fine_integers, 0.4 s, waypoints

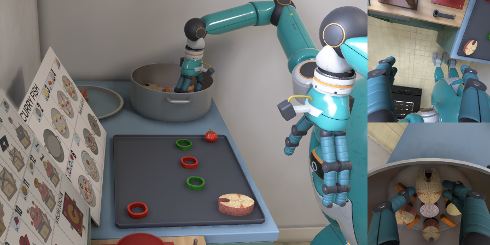R 350 -513 52, -1 -1 -100, 79 61 -2, 56, tips 0 -37 146, 12 35 147, -12 36 146. L 376 244 264, 0 0 -100, 0 -100 0, 126, tips 0 75 145, 12 -74 147, -12 -74 147. Base. Camera 776 783 651, -27 -85 -45, -96 26 8
35036,-51273,5238,-13846,-28114,235,5553,0,-3691,14553,1151,3531,14662,-1151,3611,14649,37636,24363,26381,31399,31,2,12610,0,7514,14544,1151,-7407,14654,-1151,-7407,14654,0,0,0

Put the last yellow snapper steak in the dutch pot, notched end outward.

35263,-49252,13873,-13030,-28523,231,6776,0,-4286,14551,1152,4227,14662,-1151,4202,14648,37629,24375,26384,31396,39,3,12610,0,7514,14544,1151,-7407,14654,-1152,-7407,14654,-5,-16,0
